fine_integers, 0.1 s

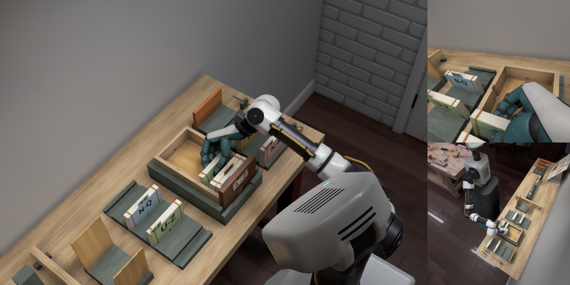R 486 -311 977, -18 67 -72, 98 12 -13, 14, tips 15 32 124, 20 62 125, 4 60 125, -13 57 122, -28 58 109. Base. Camera -86 311 2123, 42 -47 -78, -79 -61 -6
48582,-31075,97716,-16656,-17787,-5266,1401,1519,3242,12449,2008,6240,12527,408,6046,12507,-1343,5737,12234,-2784,5756,10924,0,0,0

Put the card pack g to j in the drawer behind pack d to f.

48636,-31118,97485,-16679,-17801,-5249,0,1423,6042,11348,1988,4502,11865,478,5332,12123,-1217,5211,12029,-2774,5799,10926,1,2,0
